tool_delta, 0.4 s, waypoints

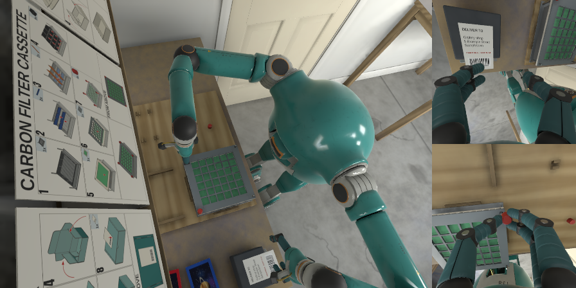R -18 891 355, -2 100 6, -26 -6 96, 4, tips 0 -10 144, 12 13 146, -12 10 146. L 278 818 18, -14 94 30, -27 -33 90, 67, tips 0 43 145, 12 -41 147, -12 -41 146. Base. Camera 1004, 10 91 41, 99 -11 0

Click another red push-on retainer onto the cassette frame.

R496492508498500496496t500526484i500476488m500479489 L501500500500500500499t500500500i500500500m500500500 B500500500
